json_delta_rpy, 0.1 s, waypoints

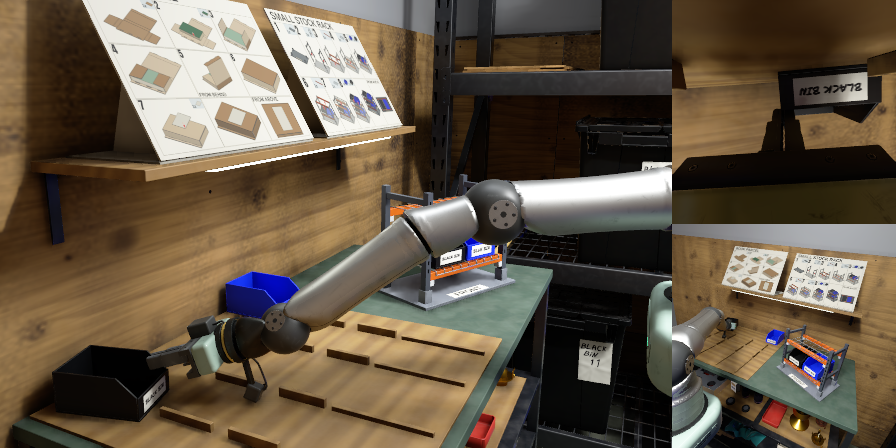R 834 440 898, 91 29 -31, -30 95 0, 2. Base. Camera 176 1080 1319, 45 -86 -22, -89 -46 0

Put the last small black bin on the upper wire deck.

{"arm": {"position": {"x": 5.0, "y": -65.0, "z": 0.0}, "rotation": {"roll": -0.4, "pitch": 0.5, "yaw": -2.3}, "grip": 0.00}, "base": {"forward": 0.1, "left": 0.0, "turn_left": 0.0}}
